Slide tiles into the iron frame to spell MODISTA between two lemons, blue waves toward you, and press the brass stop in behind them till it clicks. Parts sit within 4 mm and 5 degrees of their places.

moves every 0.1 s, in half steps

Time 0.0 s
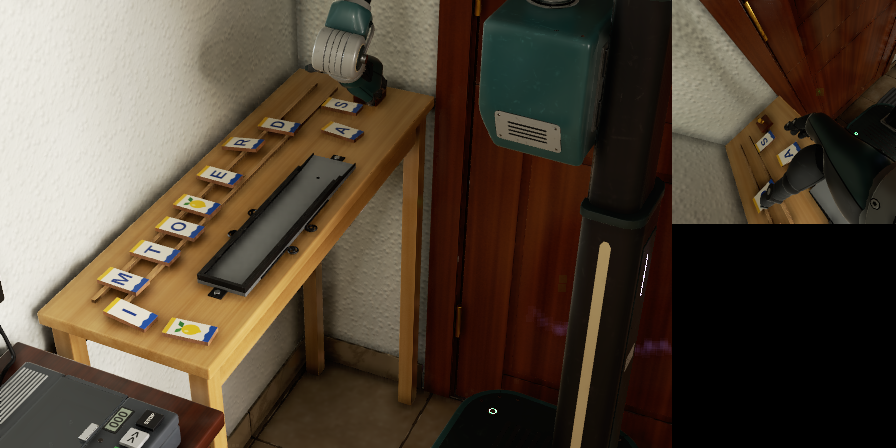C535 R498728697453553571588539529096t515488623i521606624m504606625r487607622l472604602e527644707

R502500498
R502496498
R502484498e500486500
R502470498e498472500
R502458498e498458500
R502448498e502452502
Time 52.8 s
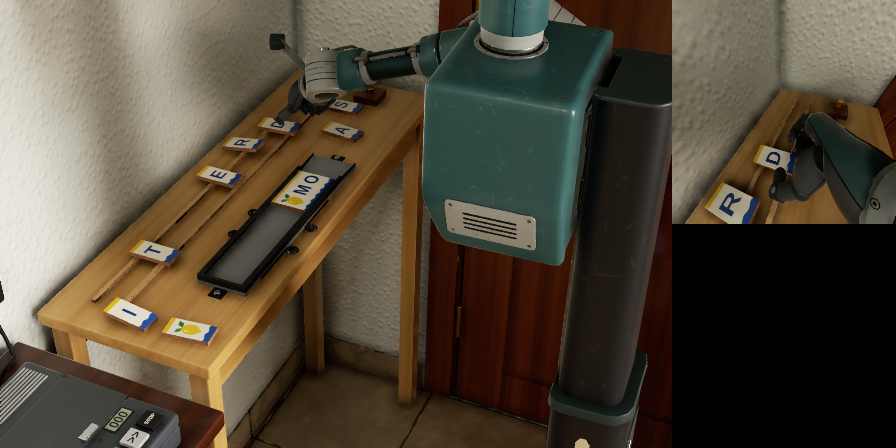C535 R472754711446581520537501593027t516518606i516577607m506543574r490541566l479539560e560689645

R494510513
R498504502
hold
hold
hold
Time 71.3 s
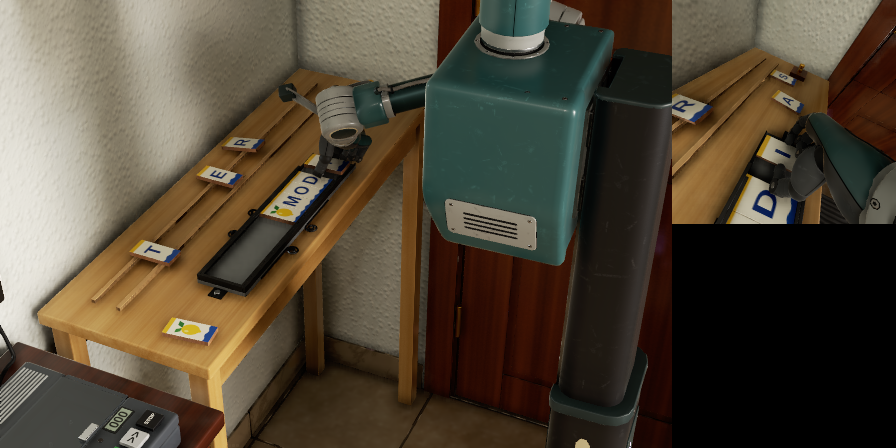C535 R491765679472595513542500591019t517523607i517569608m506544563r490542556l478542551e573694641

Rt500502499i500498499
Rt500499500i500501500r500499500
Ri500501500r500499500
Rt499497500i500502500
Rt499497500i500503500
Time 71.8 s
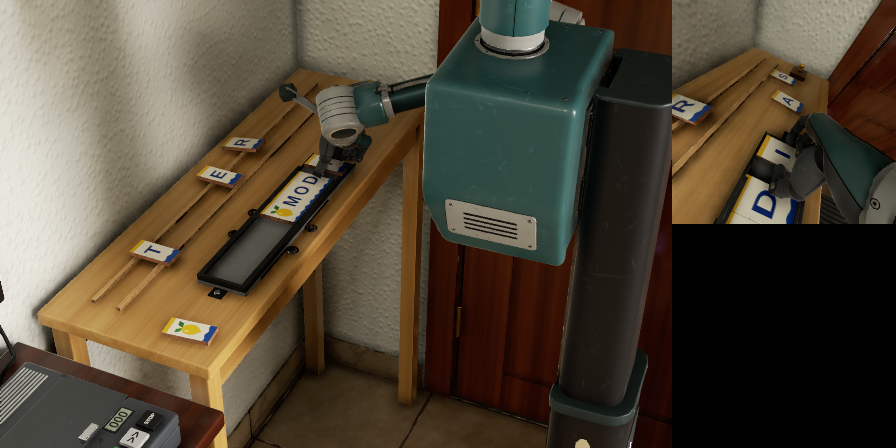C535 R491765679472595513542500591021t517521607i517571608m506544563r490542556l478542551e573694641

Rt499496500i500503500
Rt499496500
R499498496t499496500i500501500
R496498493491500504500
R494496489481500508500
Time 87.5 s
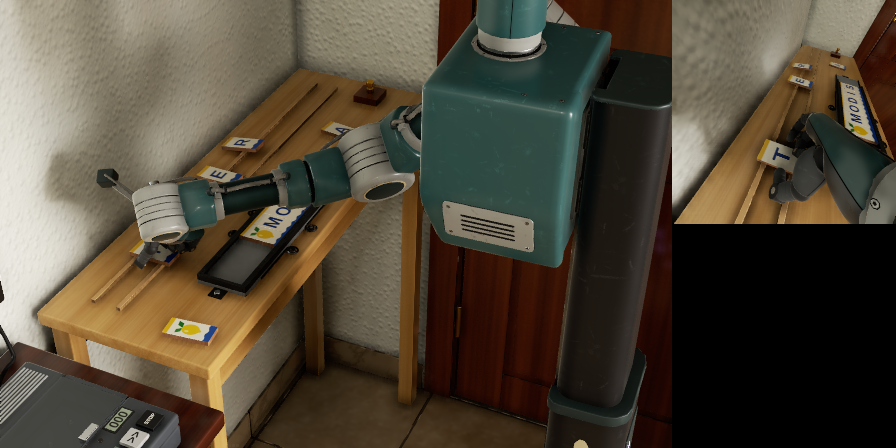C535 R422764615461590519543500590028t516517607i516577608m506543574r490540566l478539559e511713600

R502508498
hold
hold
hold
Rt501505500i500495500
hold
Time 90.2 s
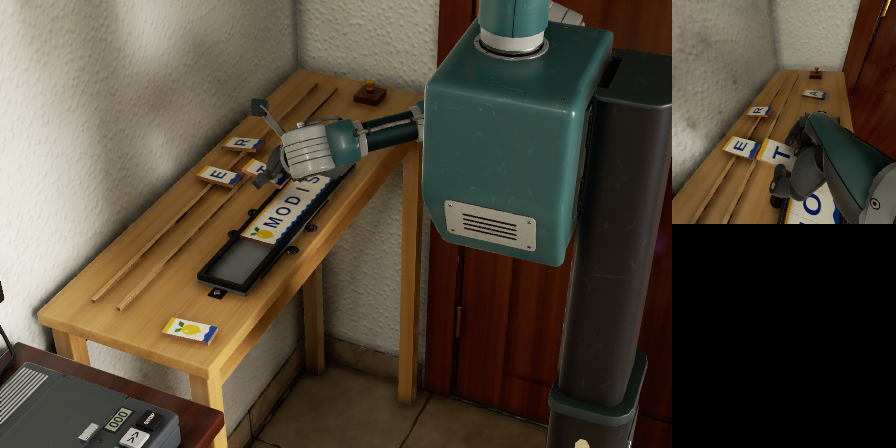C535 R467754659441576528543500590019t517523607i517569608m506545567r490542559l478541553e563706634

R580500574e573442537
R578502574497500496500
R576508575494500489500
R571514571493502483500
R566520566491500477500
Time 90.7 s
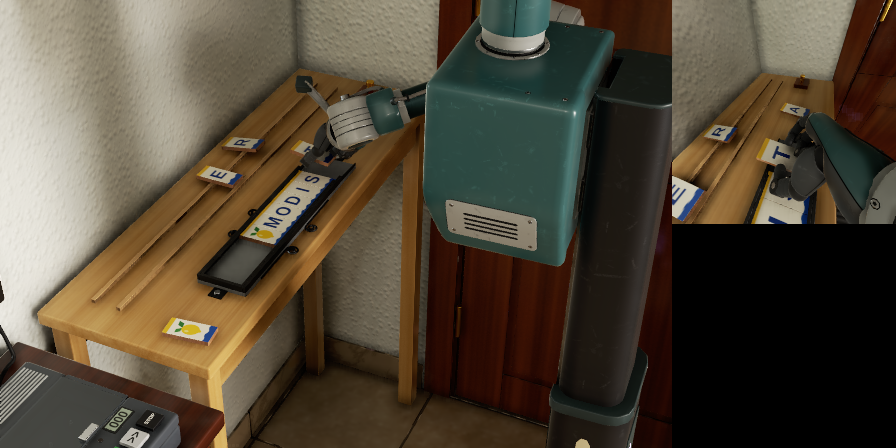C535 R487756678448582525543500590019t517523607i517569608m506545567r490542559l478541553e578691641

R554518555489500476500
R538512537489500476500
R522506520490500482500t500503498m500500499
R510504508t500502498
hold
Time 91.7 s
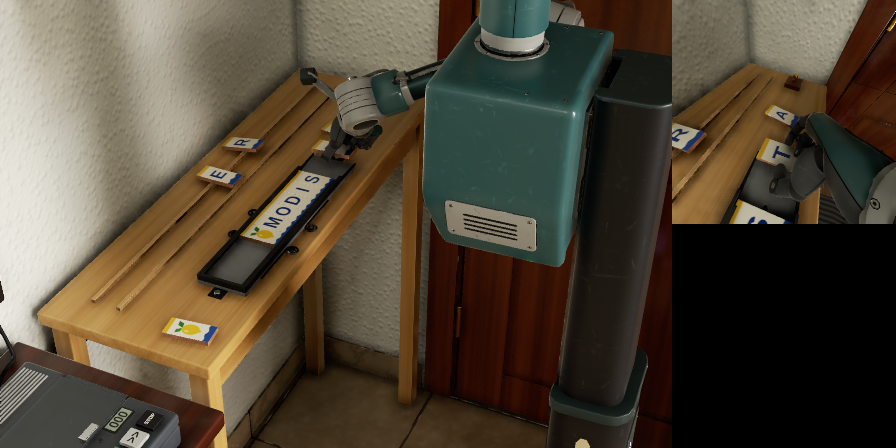C535 R494760685461590518543500590019t517523607i517569608m506544566r490542559l478541553e579685644

R499512494502498502500
R496524491503496505500
R495522487
R495510485
R489504474
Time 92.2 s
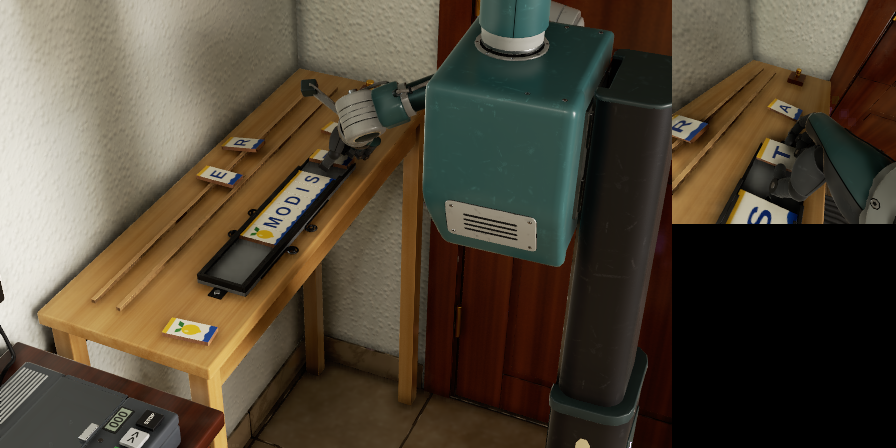C535 R493764684458589519542500591019t517523607i517569608m506544566r490542559l478541553e578688643

R486504468
R491500477
hold
hold
R502500498
Rt499501499i500497499
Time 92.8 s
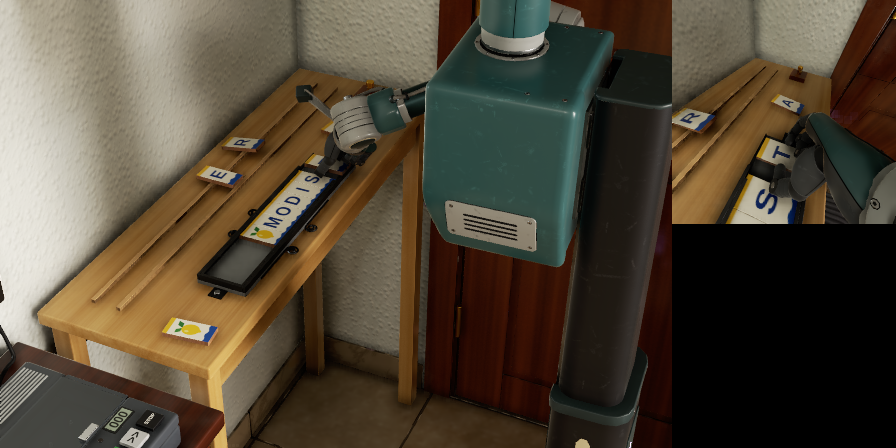C535 R491764680458589519542500591019t517523607i517569608m506544566r490542559l478541553e577691642

Ri500499500
Rt500499500i500501500
Rt500498500
Rt500497500i500502500
Rt500497500i500503500
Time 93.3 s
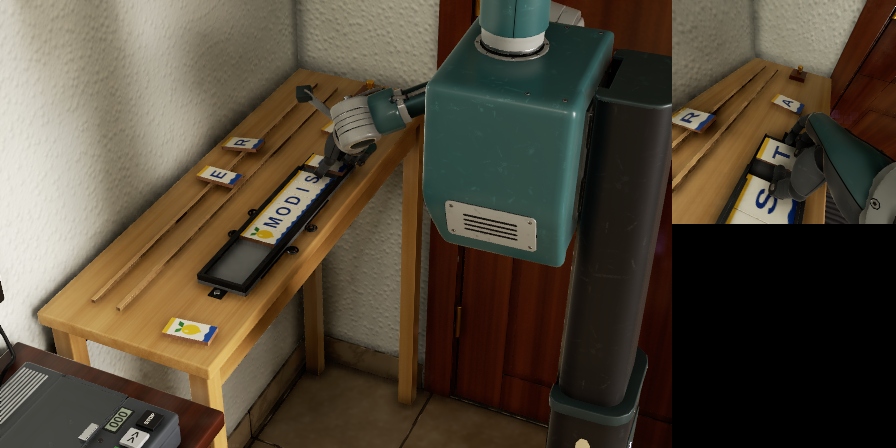C535 R491764679458589519542500591022t517521606i517571608m506544566r490542559l478541553e577691642

Rt499496500i500504500
hold
R500498498500500500500t499497501
R497500495487500496500
R494500489474500491500
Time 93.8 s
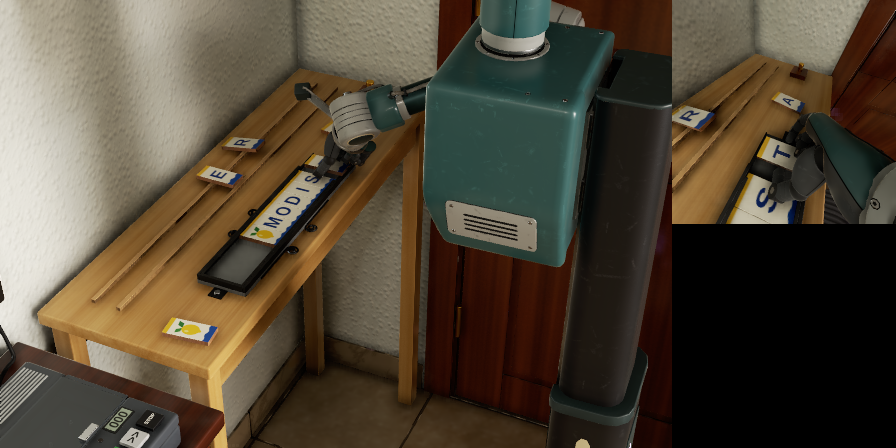C535 R491764679460591513542505591027t517517607i517574608m506544566r490542559l478541553e577690642

R488498480467500488500
R482494471469500488500
R478494462480500494500t500500499
R479496455491500498500t500501499i499500500
R480498451t500502500
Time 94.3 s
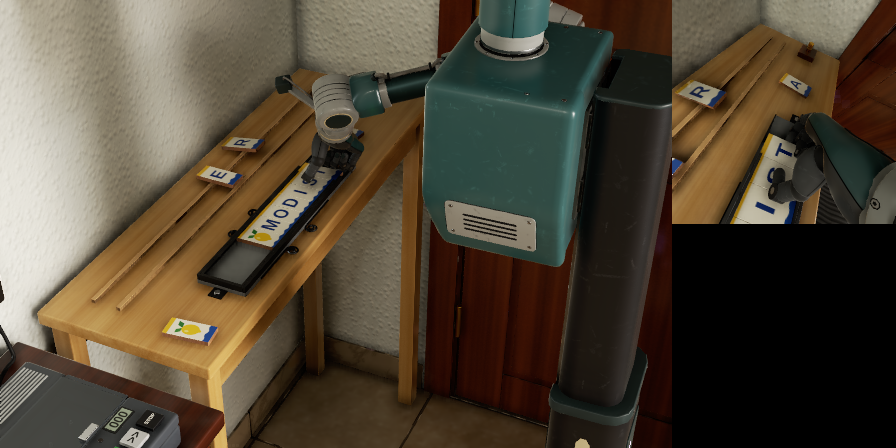C535 R486764670466594496543519588027t516517607i517575608m506544566r490542559l478541553e572692643

R480498453e485512495
R488498470i500499500
hold
hold
hold
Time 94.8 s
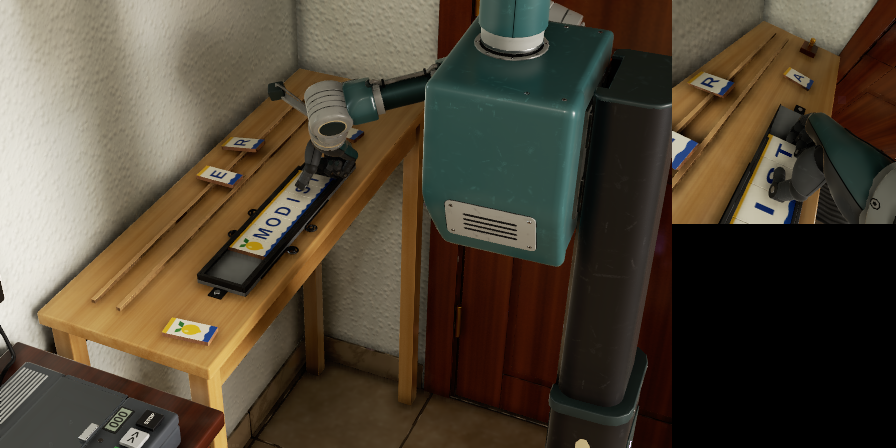C535 R484764665466594496543519588026t516518607i516574608m506544566r490542559l478541553e570693642

hold
R500486498t500499500i500502500m500500502r500500501l500499501
R502472500502500502500m500500505r500498503
R509460513508504509500t500499499i500502499m500500506r500499505l500500502
R518460531516508517500m500500505r500499505l500500502
R528470560523510522500r500500502
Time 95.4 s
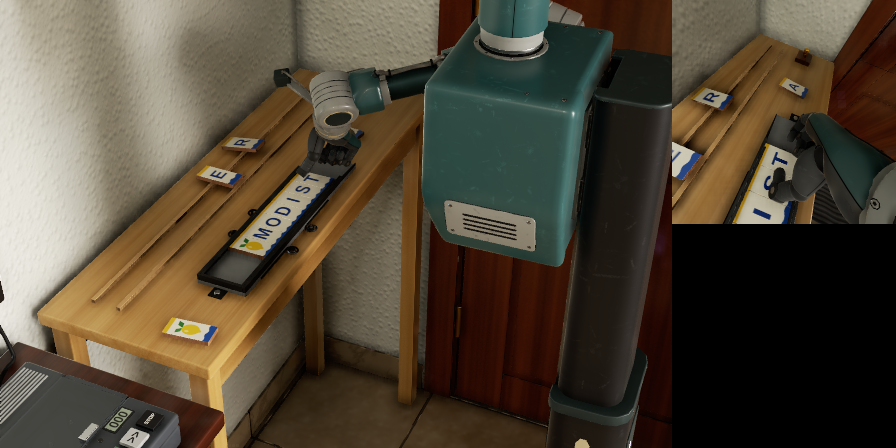C535 R485757669460592502544517588028t516518606i516576607m506543572r490540564l478540555e574689644

R536488580525512524500r500500502l500500502
R541498592525512526500m500500501
R539500592525512524500l500500502e527476503
R537498593521510512500
R537498593514510499500l501499502
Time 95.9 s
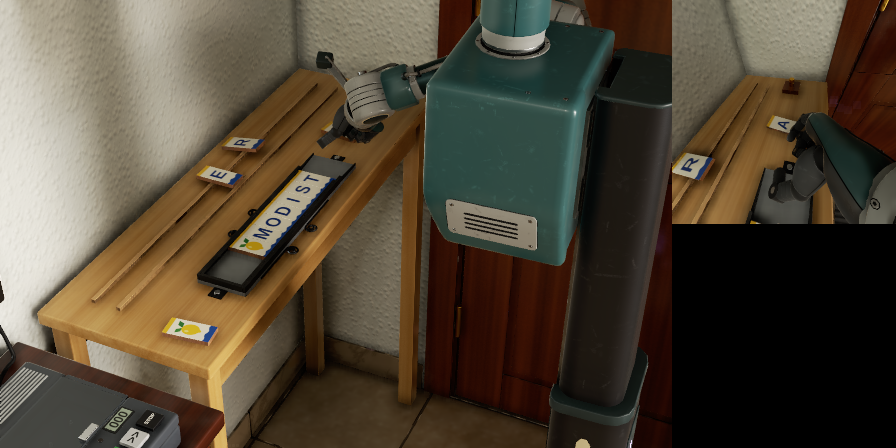C535 R494755693446580525550507586028t516518606i516577607m506543574r490540566l478540558e582683645

R533500585509508492500
R529504574504508491500
R518510551500506490500
R510512531496502489500
R505508513496500491500
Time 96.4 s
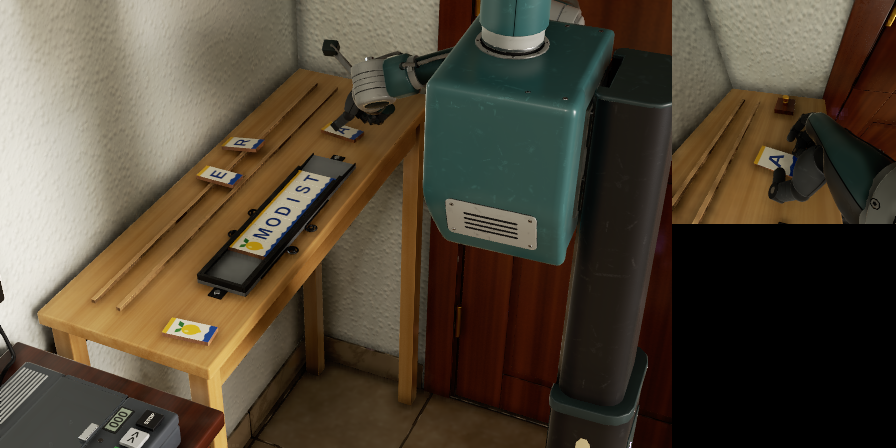C535 R500758710454584529555501584028t516518606i516577607m506543574r490540566l479539559e579684645

hold
R502500498
hold
hold
hold
R492512500496500493500
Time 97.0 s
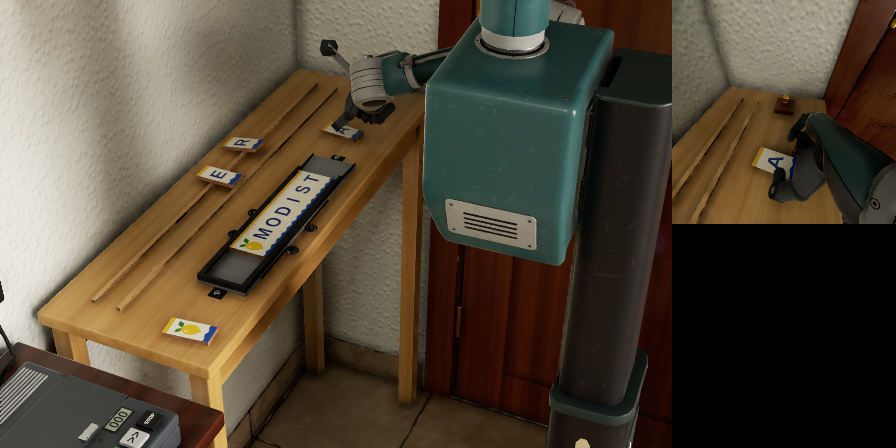C535 R501759711456585529555500584028t516518606i516577607m506543574r490540566l479539559e578685645

R484524503493500487500
R484530503491500487500
R492526502494500491500
R500522498497500495500
R502514498
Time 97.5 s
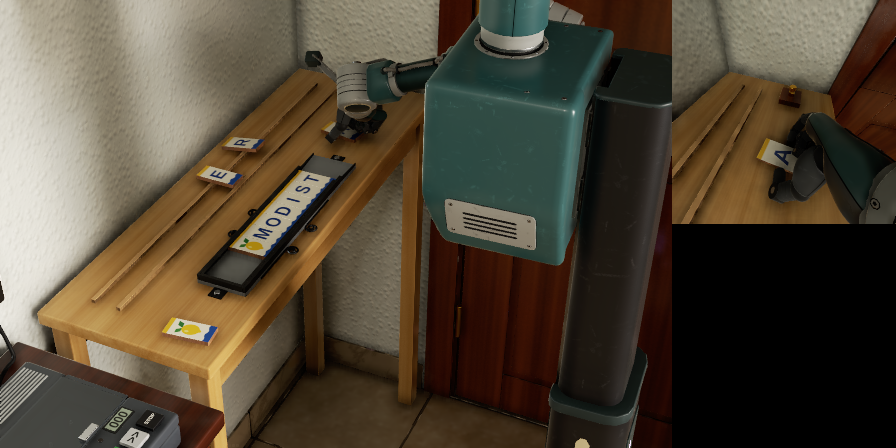C535 R498766711463590524555500584028t516518606i516577607m506543574r490540566l479539559e571691643

R502506498
hold
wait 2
Rt500505500i500495500
hold
Ri500495500
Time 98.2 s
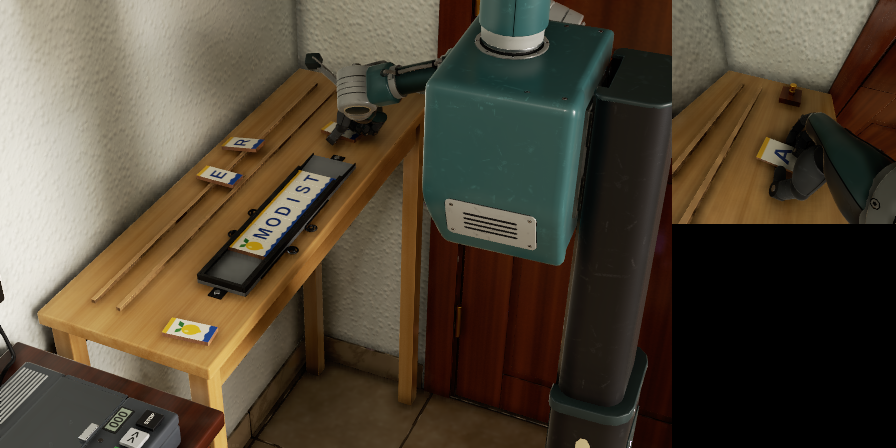C535 R498767711463590524555500584024t516520606i516574607m506543574r490540566l479539559e570692643

Ri501496501
Rt501501500i501496501
Rt500497500i500499500
Rt500500499i500498498m500500499r500500499l500500499
Rt500504499i500496498m500500497r500500497l500500497
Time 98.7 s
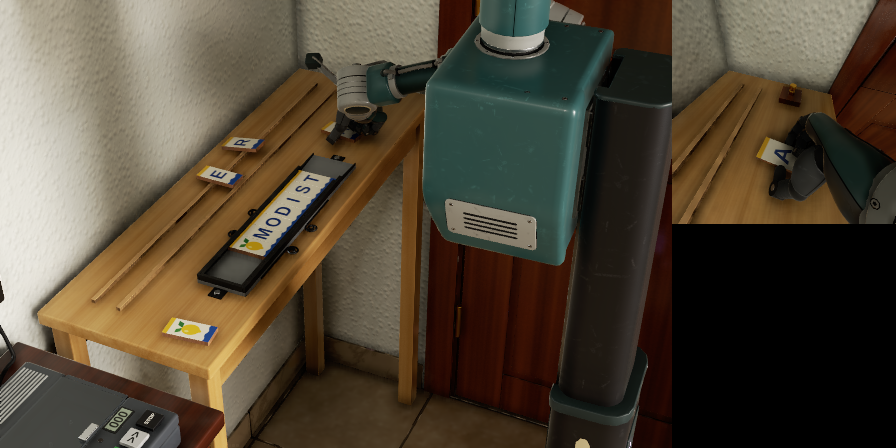C535 R498767712463590524555500584020t517521606i517569607m506543574r490540565l479539559e570692643

Ri501495498
Rm500500497r500500497l501501497
R501492496t500506498i501493498m500500497r500500497
R500482492m500500497r500500497l501501498
R500472482505498505500m500500497r500500497l500500498e518480509
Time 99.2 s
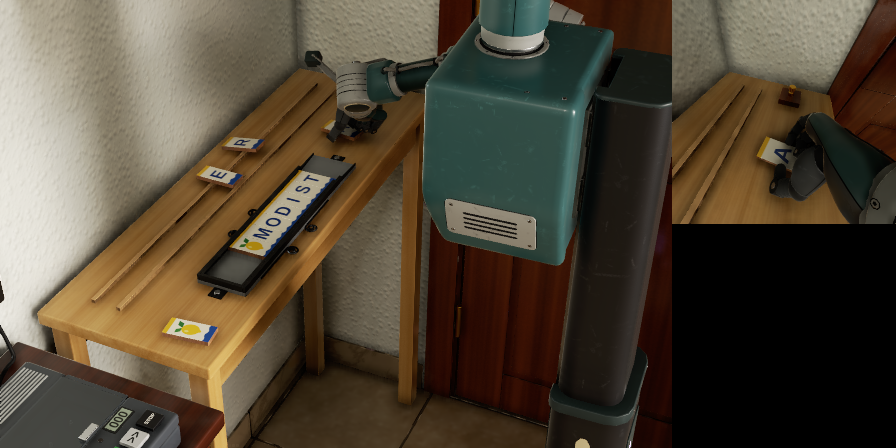C535 R498764711463590524555500584019t517523607i517569608m506544568r490540561l479541555e571691643

R499466464509494513500
R496468440512490520500t500505498m500500497r500501497l500500498
R492474420513488524500
R489484413507488515500m500500497l500501498
R488494419497488496500m500501498r499501499
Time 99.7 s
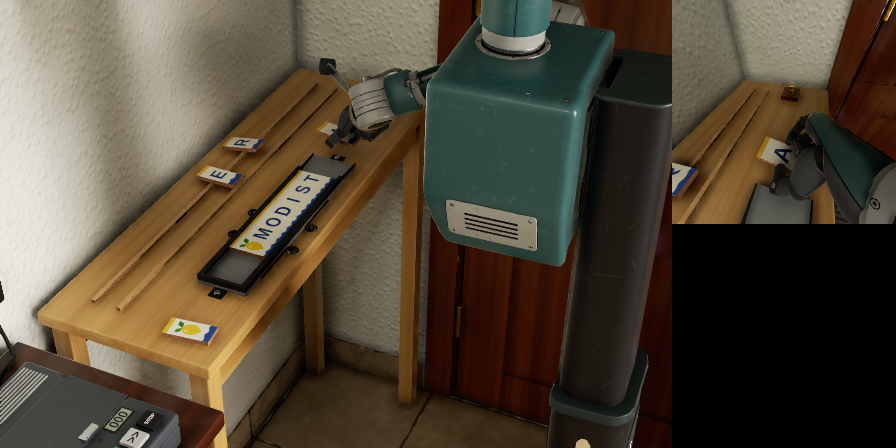C535 R496758694449582527547500588019t517523607i517569608m506544564r491541557l479541552e582685644

R488500437490490482500
R489504455489494476500
R493504473490496480500m500501499r500501499
R497502484
hold
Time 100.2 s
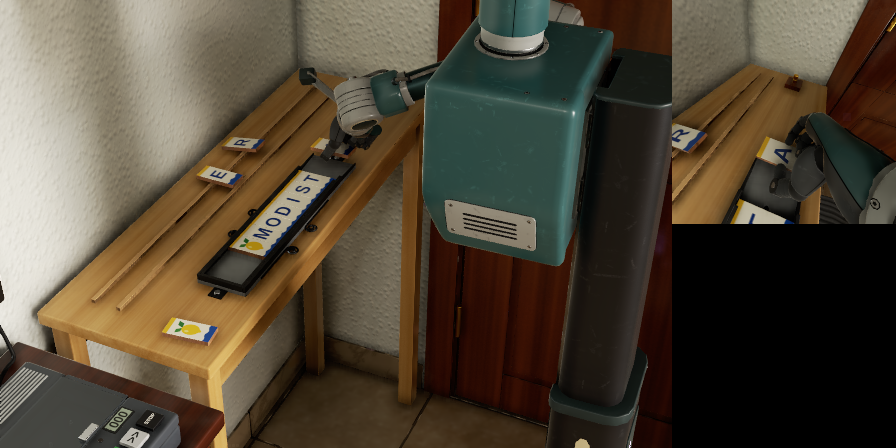C535 R494759685461590519543500590020t517523607i517569608m506545563r490542556l478541551e579686644

hold
hold
hold
R499512496500498500500
R498526490502496500500e493510497
R495524485
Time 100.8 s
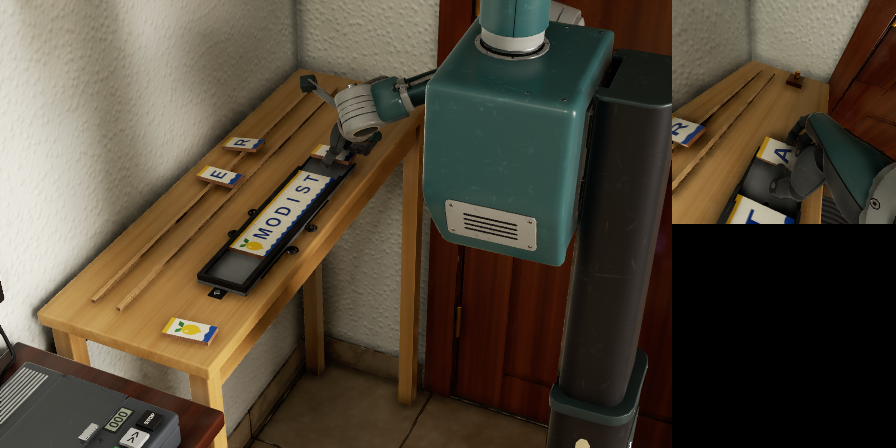C535 R494763684461590518542500591020t517523607i517569608m506545562r490542556l478541551e578687643

R493512483
R491506475
R488502470
R491500477
hold
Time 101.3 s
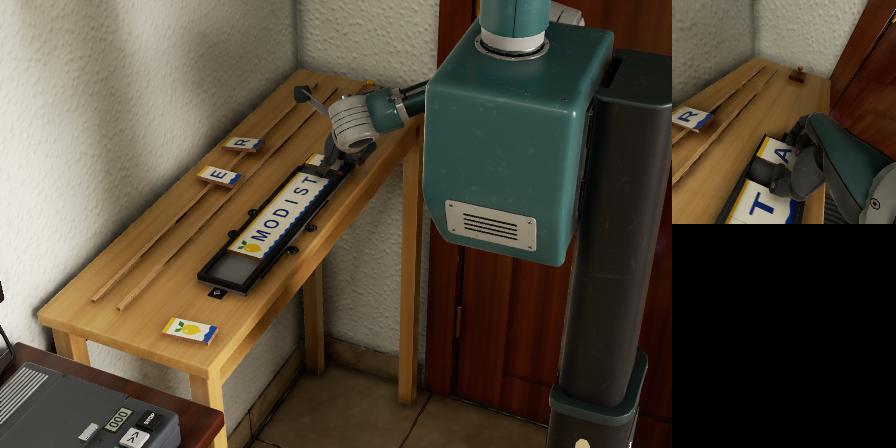C535 R492764680461590519542499591020t517523607i517569608m506545562r490542556l478541551e577691642

hold
hold
Rt500503499i501496499
R499500496t499500500i500499500
Rt500499500i500501500
Rt500498500i500502500
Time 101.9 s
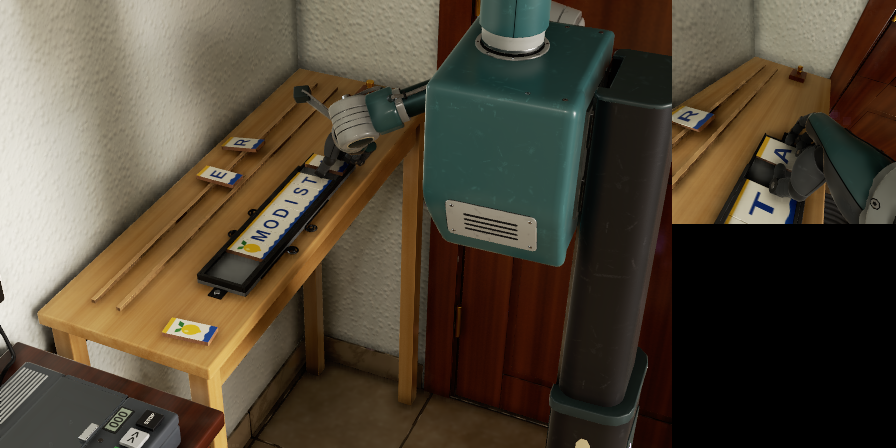C535 R492764680460590518542500591020t517523607i517569608m506545562r490542556l478541551e577691642

Rt500497500i500503500
Rt499496500i499503500
Rt499495500i499503500
hold
R499498496494500499500t499497500
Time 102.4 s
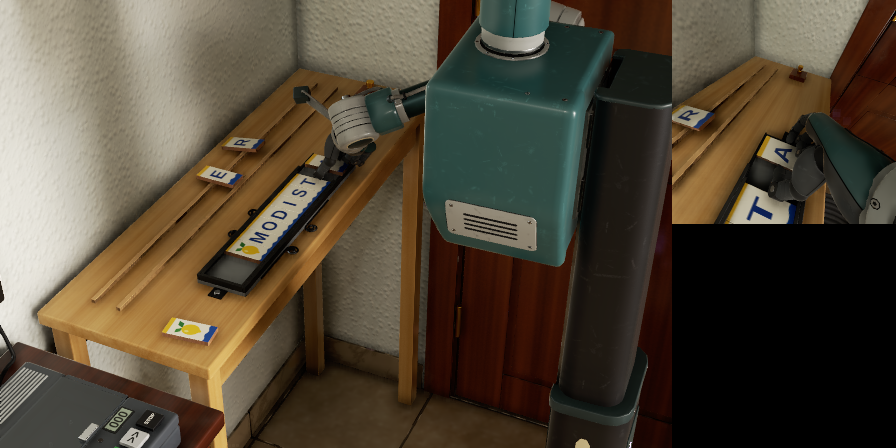C535 R491765679460590518541500591027t517518607i516574608m506545562r490542556l478541551e577691642

R497496495481500496500
R491494487472500493500t500498500
R486494478468500492500t501501500m500499502r500499502l500499501
R481494467474502493500t501502500
R479496457485500497500t500502500l500500501
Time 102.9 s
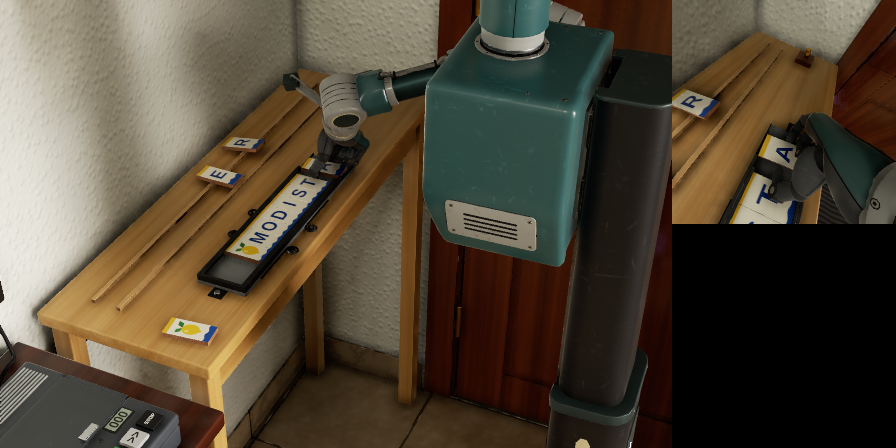C535 R489764675465594498543517589027t517518607i516574608m506544564r490541558l478541552e574690643

R480498451496500499500
R480498451
R484498460
R492498479
Ri500499499
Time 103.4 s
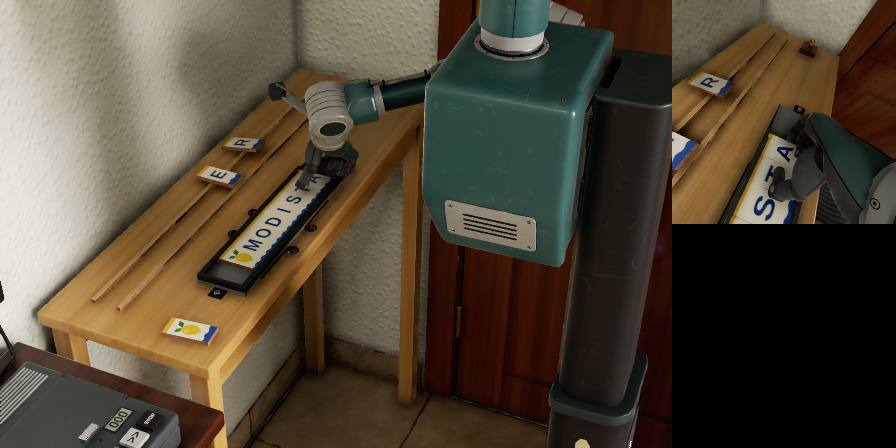C535 R484764665466594497543519588026t517519607i516575608m506544564r490541558l478541552e571694642

hold
hold
hold
R499486494t500498500i500502500m500500502r500500502l500500501
R498470488502500502500m500499506l501498503
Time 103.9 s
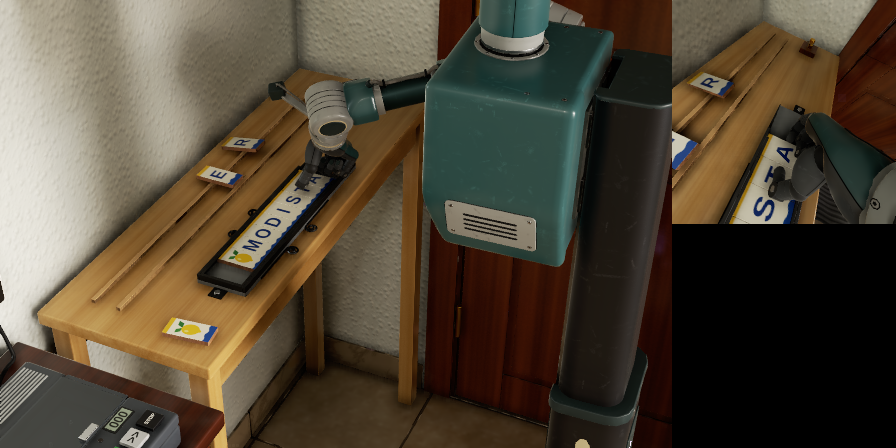C535 R484764665466594497543519588026t517519607i516575607m506544565r490541558l478541552e571694642

R493454473506500511500t499499500m500499507l500499503e512482508
R487450454512502520500m500500506r500500502e517486505
R479458427518502527500m500500504l500500502
R471474408518502529500r500500502
R465490397518502529500r500500502l501500502
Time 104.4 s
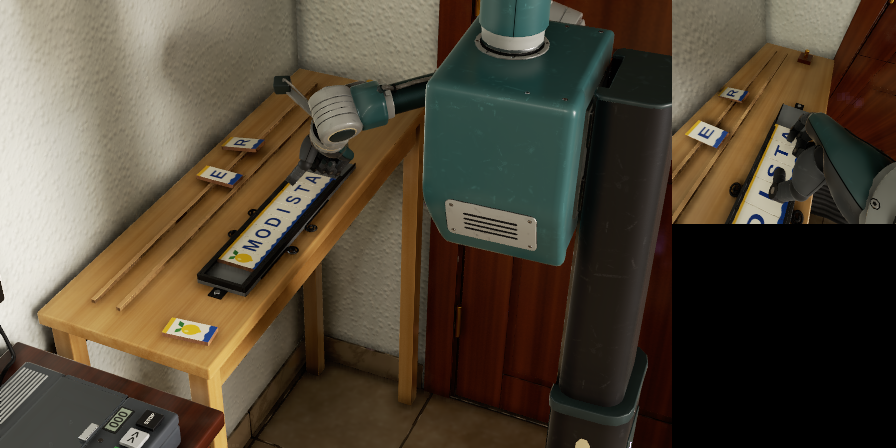C535 R479753652450586507541516590028t516517607i516576607m506543574r490541562l478540557e573695641

R463500395518500527500r500500502e478562460
R461502396514498520500r500500502l500500502e465562458
R459500398510498510500r500500502e452560454
R457498398507498505500l500500501e448566441
R459500398506496501500r500499501e451570426
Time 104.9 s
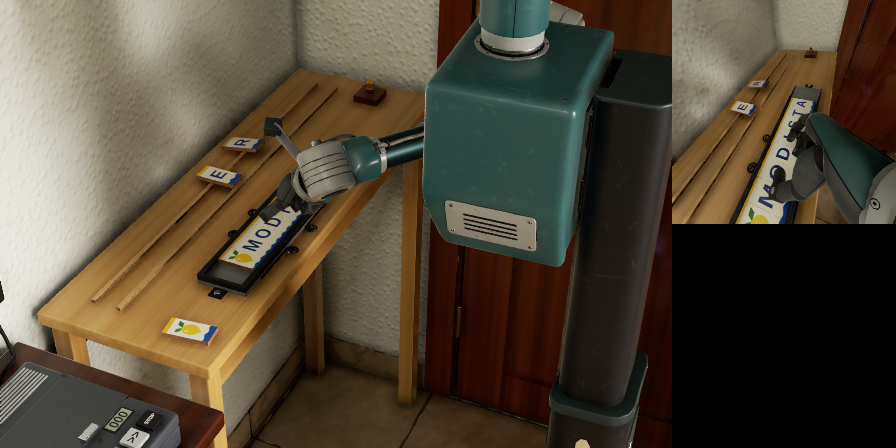C535 R470752629438577516538512592027t516517607i516576607m506543574r490541565l478540559e563711628

R461500398506496499500r500499501l501499501e457574409
R461500398506496499500e461572394
R459500398506496501500e464566381
R459500398508496500500e467558374
R461498398508498498500e467544374
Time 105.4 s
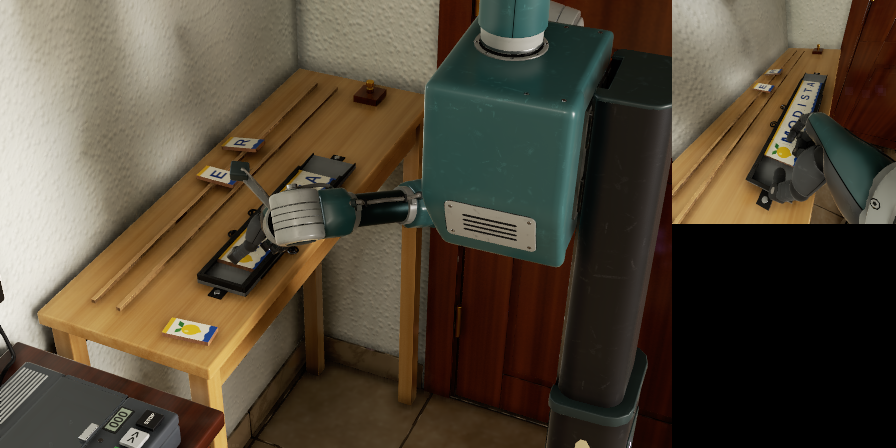C535 R458752600438577518535506594027t516517607i516576607m506543574r490540566l479539560e552729600

R462500400506498499500e459526396
R460502400506496499500e451512420
R460504402506496499500e446504435
R464512409503498493500e445498438
R468522421499498486500e448494445
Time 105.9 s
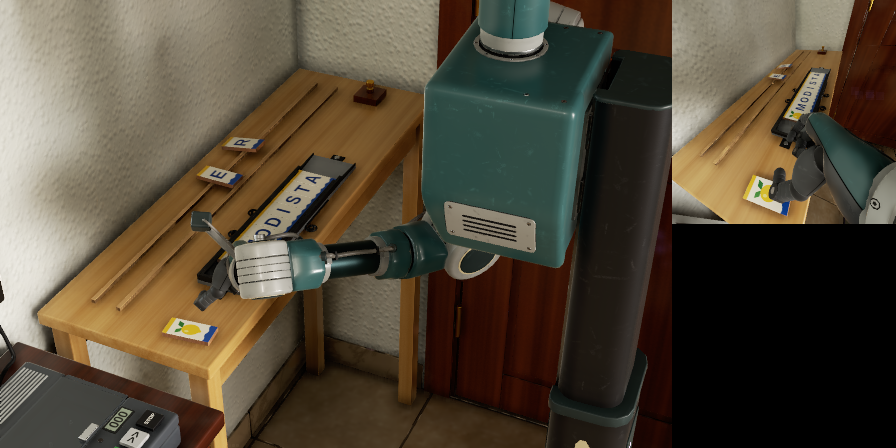C535 R449753578439577520533501595027t516517607i516576607m506543574r490540566l479539560e540732579

R476524442496498480500e448488465
R484522462494498479500e453486489
R493512483495500485500e466488505
R497506495e482492510
Re494496509
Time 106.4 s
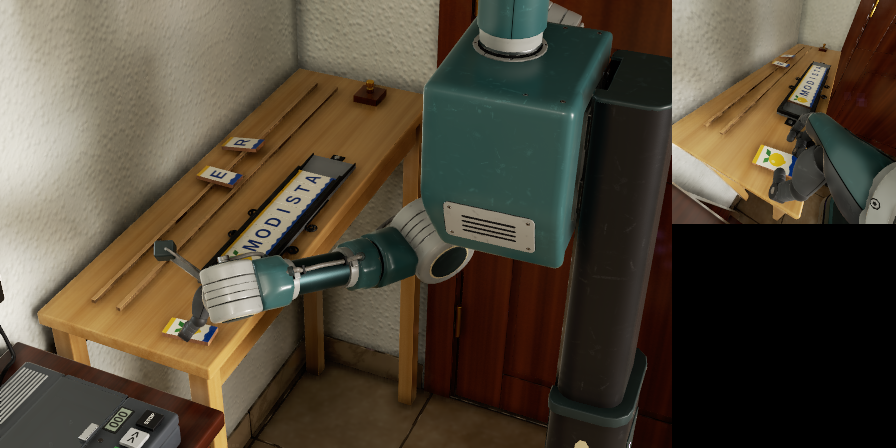C535 R444758567451586517532499595027t516517607i516576607m506543574r490540566l479539560e530730575

R502500498
hold
hold
hold
R493512504496500493500e484494509
R485526507493500485500e469486516
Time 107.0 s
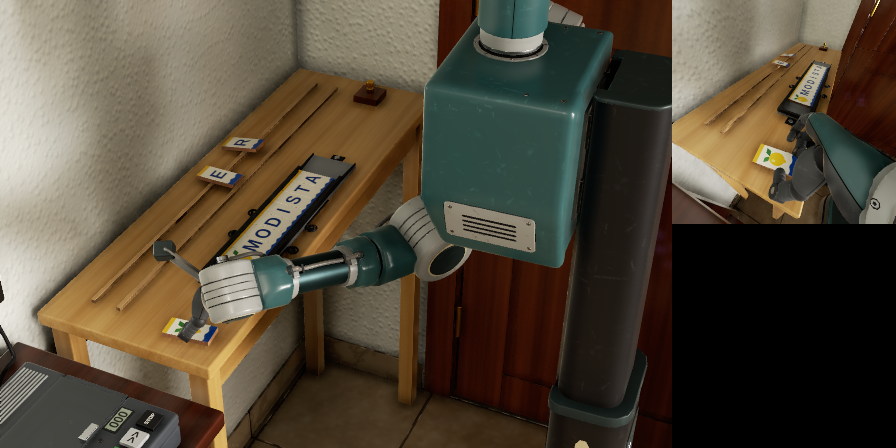C535 R444759567453587516532500595027t516517607i516576607m506543574r490540566l479539560e528729576

R485532507495500485500e469486516
R493528504496500491500e480490510
R498522500
R500514500500500498500
R502508498
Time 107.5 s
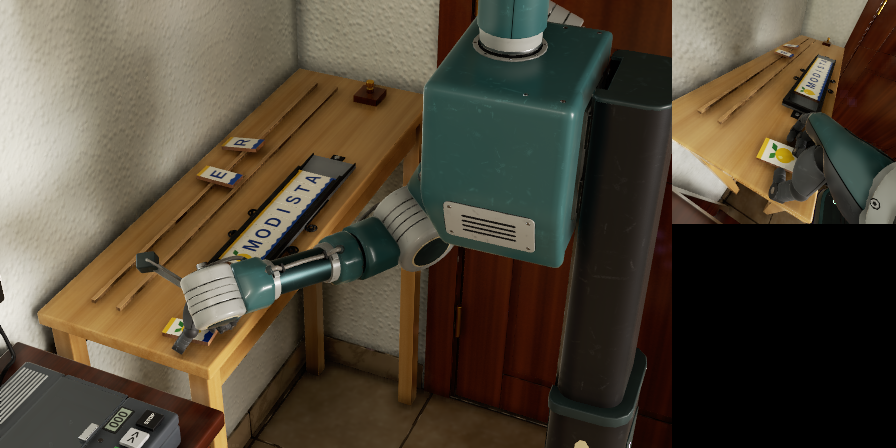C535 R441766568459590513532500595027t516517607i516576607m506543574r490540566l479539560e524727578

hold
hold
hold
Rt501505499i501495500
hold
Ri500495500
